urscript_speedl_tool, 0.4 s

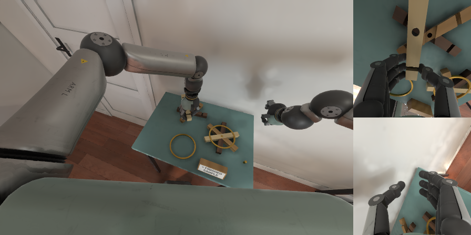R 459 474 357, 33 71 62, 16 61 -78, 30, tips 0 -25 145, 23 23 146, 0 23 147, -23 23 147. L 67 553 400, -1 100 0, 99 1 15, 20, tips 0 20 144, 23 -18 146, 0 -18 146, -23 -18 146. Base. Camera 635, 0 82 57, 100 0 0

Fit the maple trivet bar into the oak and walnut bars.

speedl(in_tool([0.000, 0.000, 0.000, 0.00, 0.00, 0.00]), a=5) # right
rq_move(194) # right
set_thumb([0.000, 0.000, 0.000]) # right
set_index([0.000, 0.000, 0.000]) # right
set_middle([0.000, 0.000, 0.000]) # right
set_ring([0.000, 0.000, 0.000]) # right
speedl(in_tool([-0.005, 0.097, 0.051, 0.01, 0.01, -0.20]), a=5) # left
rq_move(244) # left
set_thumb([0.000, 0.000, 0.000]) # left
set_index([0.000, 0.000, 0.000]) # left
set_middle([0.000, 0.000, 0.000]) # left
set_ring([0.000, 0.000, 0.000]) # left
set_base([0.000, 0.000, 0.000])
